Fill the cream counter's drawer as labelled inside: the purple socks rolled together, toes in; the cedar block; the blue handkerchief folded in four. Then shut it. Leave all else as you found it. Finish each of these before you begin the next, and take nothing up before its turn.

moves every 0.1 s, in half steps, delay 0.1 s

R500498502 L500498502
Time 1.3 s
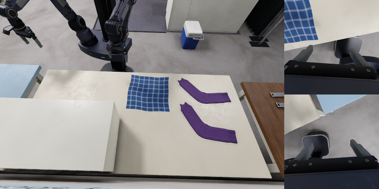C559 R302666453500600500405500532110e329590524 L461667419500600500405500532110e483589492

R500492502 L500494502
R502480502e500482500 L500480502e500482500
R502464502e500464500 L502462502e500464500
R502452502e500456500 L502452502e500456500
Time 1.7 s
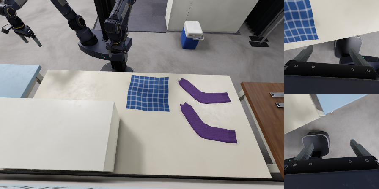C559 R302663453500600500405500532110e329588524 L461663420500600500405500532110e483587492

R500452502e500458500 L500452502e500458500
R500456500e500458500 L500456502e500458500
R500468502e499458496 L502468502e499458496
hold
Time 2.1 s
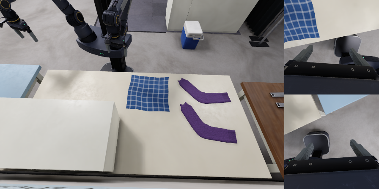C559 R302653453500600500405500532110e329579525 L461653420500600500405500532110e483578493

R502496502
hold
hold
hold
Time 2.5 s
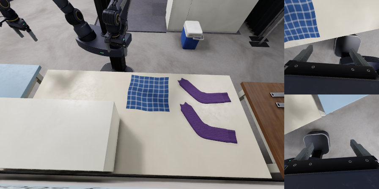C559 R302653453500600500405500532110e329576524 L461653420500600500405500532110e483575492

hold
B500503500
B500507501
B500512503
B500517504
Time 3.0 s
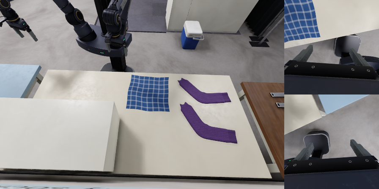C559 R303653453500600500405500532110e330576524 L462653419500600500405500532110e484575492

B500523504
B500528505
B500532506
B500536507
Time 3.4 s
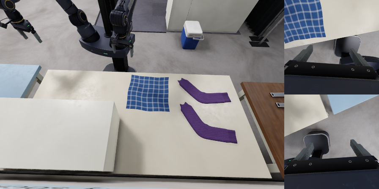C559 R313653448500600500405500531110e339576520 L473653417500600500405500531110e494575490

B500541508
B500545509
B500550509
B500553510
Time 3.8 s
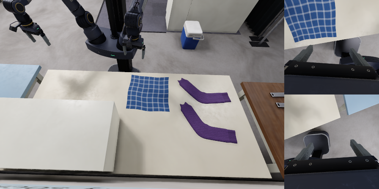C559 R331653440500600500404500528110e356576512 L492653413500600500404500528110e511575486

B500557511
B500560511
R504498501 L504500501 B500561511
B500566513
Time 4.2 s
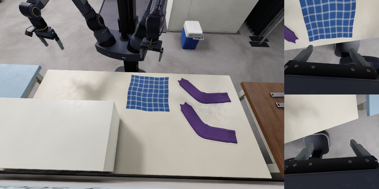C559 R358653430500600500403500525110e380576503 L519653408500600500403500525110e536575482

B500568513
B500571513
B500572514
B500573514
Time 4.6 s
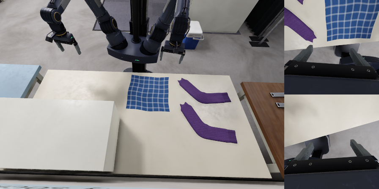C559 R389653419500600500402500522110e409576493 L552653403500600500402500522110e565575477

B500572514
B499573514
B499575514
B500575514
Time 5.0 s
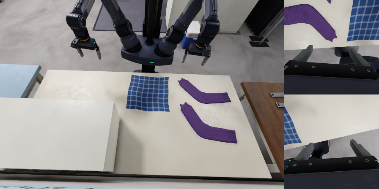C559 R424653408500600500402500517110e441576483 L587653399500600500402500517110e598575474

B500574514
B500574514
B500572514
B500570514
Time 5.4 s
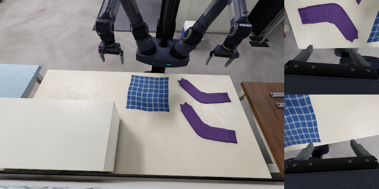C559 R461653399500600500401500513110e474576474 L624653396500600500401500513110e631575472

B499570513
L504500501 B499565512
B500564512
B500562512
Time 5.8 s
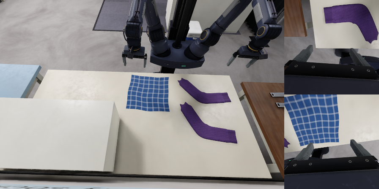C559 R495653392500600500400500509110e504576467 L658653396500600500400500509110e662575472

B500558511
B500556511
B500550510
B500547509
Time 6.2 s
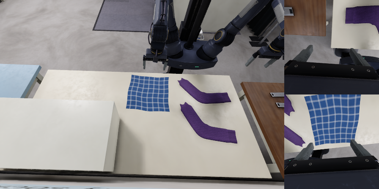C559 R524653386500600500400500506110e531576462 L687653396500600500400500506110e688575472

B500544508
B500539507
B500535507
B500530506
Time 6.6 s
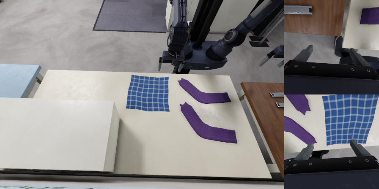C559 R546653383500600500400500503110e551576459 L708653397500600500400500503110e708575473

B500525505
B500520504
B500515503
B500510501
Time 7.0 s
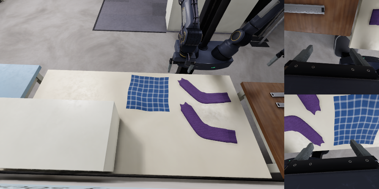C559 R559653381500600500400500502110e563576457 L721653398500600500400500502110e719575474

hold
hold
hold
hold
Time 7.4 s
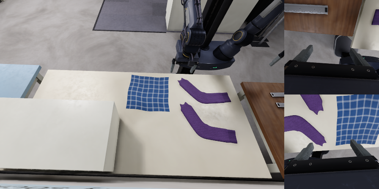C559 R561653381500600500400500501110e565576457 L724653398500600500400500501110e722575474

hold
E496501
E476506
E447514
E420521
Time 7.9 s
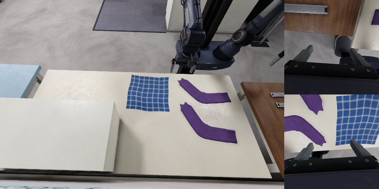C559 R561653381500600500400500501110e565576457 L723653398500600500400500501110e722575474

E411523
E424519
E452512
hold
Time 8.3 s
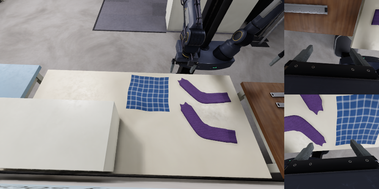C559 R561653381500600500400500501110e565576457 L723653398500600500400500501110e722575474

hold
hold
hold
hold
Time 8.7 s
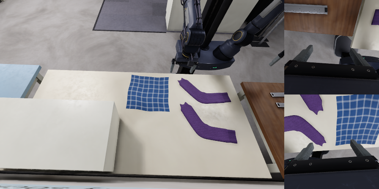C559 R561653381500600500400500501110e565576457 L723653398500600500400500501110e722575474

hold
R506508492500496500460 L476508474496502500460
R512520482500492500460 L451520443492504500460
R516530472500490500460 L435528421490504502460
R518532468500490500500 L425532411488504502500
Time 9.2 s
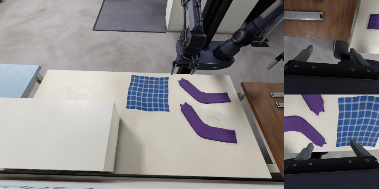C559 R563656378500600500400500498110e566576455 L717656390500600497400500503106e722575469

R520534466500488500460 L417532403486506502460
R520534468498488500460 L417532403486506502460
R520534468498488500465 L417534403486506502472
R520534468500488500500 L417534401486506502500
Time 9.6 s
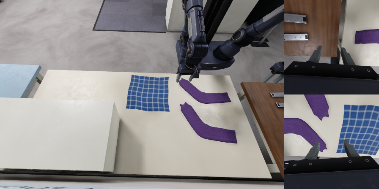C559 R567663371500600500401500489070e567578446 L699663369498599488400499507048e721578449

R520534468500488500500 L417532401486506502500
R518532468498488500500 L417532403486506502500
R518532466498488500500 L417532403486506502500
R520534468500486500500 L419532403484506502500
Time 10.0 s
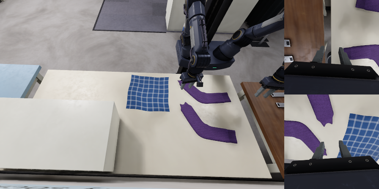C559 R571671363500600500402500480042e568582437 L681671347496598480401499512042e714584428

R522534466500486500500 L419532401484506502500
R522534468500488500500 L417532401486506502500
R520534466498488500500 L417532399486506502500
R520534466498488500500 L419530401484506500500
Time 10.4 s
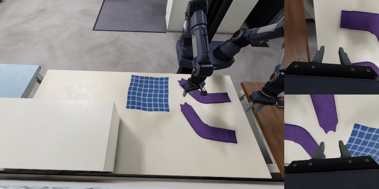C559 R575679355500600501405500470042e570587427 L662679325494595471401499516042e702595411

R520534468500488500500 L419532401484506500500
R520536468500488500500 L419534403486506502500
R518548472498490500500 L431546417488506502500
R514558480498492500500 L451556439490504502500
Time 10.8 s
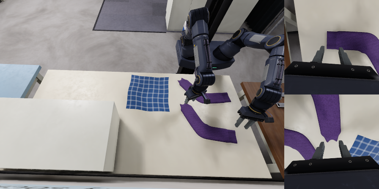C559 R579688347500600500408500462042e572593418 L644687304492592463402499521042e686614397

R508558492 L476556466492502500500
R502550500 L494550488
R500528502 L502526500
hold
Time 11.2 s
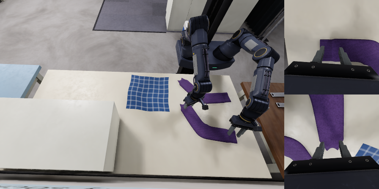C559 R581700345500600500409500459042e573598412 L640699298491591459402500522042e678629392

hold
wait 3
R502496504
L504496504
hold
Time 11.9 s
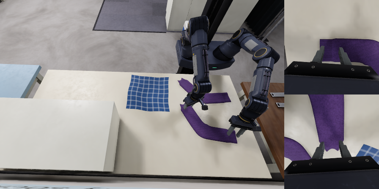C559 R581700345500600500409500459042e573599412 L640699298491591459402500522042e678629392

hold
hold
hold
R502502500500498500500 L502502504
R502506500 L504508506500498500500
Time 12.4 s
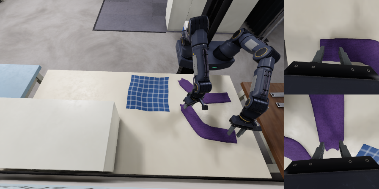C559 R581700345500600500409500459042e573599412 L640699298491591459402500522042e678629392

R500508500500498500500 L506510506
R500508498500496500500 L506508504500498502500
R500508498 L506508504500496502500
R500510500500498500500 L506508506
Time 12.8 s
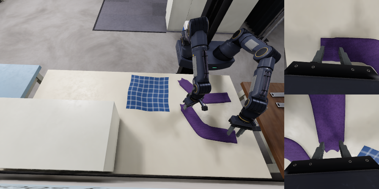C559 R581702345500600500410500457042e573600411 L641701299491591459402500521042e679628392

R500510500500498500500 L506508506500498500500
R502508498500498500500 L506508506
R502508498500498500500 L504510504500498500500
R500508500500498500500 L504508504
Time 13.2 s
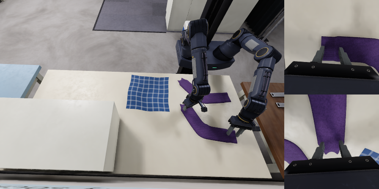C559 R581704344500600500410500456042e573602409 L642703299492591459402500519042e679628392

R500510500 L504510504498498500500
R502510500498498500500 L504508504
R502510502 L502510504500498500500
R502510502 L502510502
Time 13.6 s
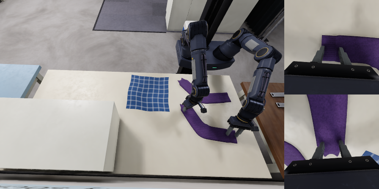C559 R581706344500600500411500455042e573603408 L642706300492590458402500517042e679628392

R500510502 L500510502
R500510502 L500510502
R502498502 L500498502
hold
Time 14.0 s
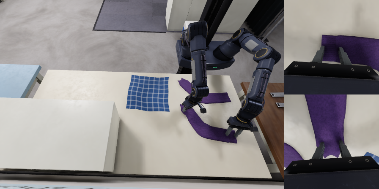C559 R581708344500600499411500454042e573604408 L642707299493590458401500517042e679629391

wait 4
R500500502
L502502502
R500502502 L502504502
L500506500
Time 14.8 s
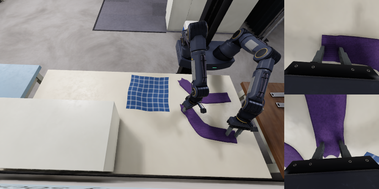C559 R581708344500600500411500454042e573603408 L642707299493591458401500517042e679629391

R500504502
hold
R500504502502500500490 L502506502500500500490
R500504502502500500490 L502504502500500500490
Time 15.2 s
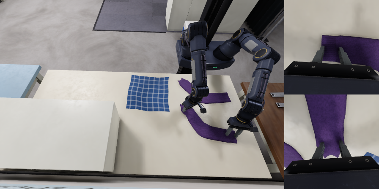C559 R581708344500600500411500454042e573604408 L642707299493590458401500517042e679630391

R500502502500500500490 L500506502502500500490
hold
R500504502500500500490 L502504504500500500490
R500504502500500502490 L502506504500500500490
